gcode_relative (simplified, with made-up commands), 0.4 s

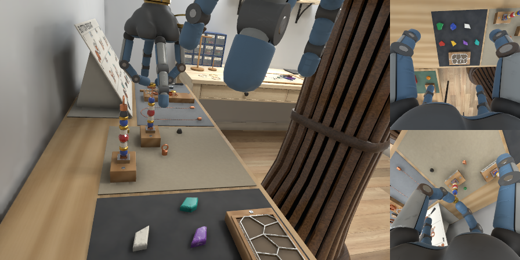R 689 -123 154, 0 0 -100, 97 -26 0, 10, tips 0 -15 162, 122 0 174, 0 15 162, -120 0 174. L 752 279 292, 11 -4 -99, 38 -92 8, 195, tips 0 110 179, 110 0 179, 0 -110 179, -110 0 179. Camera 952 411 319, -55 -72 -42, -82 56 12

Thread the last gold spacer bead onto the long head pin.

T1 G91 G1 X-0.5 Y-0.8 Z-4.4 A0.0 B0.0 C0.0 S0.0
T2 G91 G1 X-0.1 Y-0.3 Z0.1
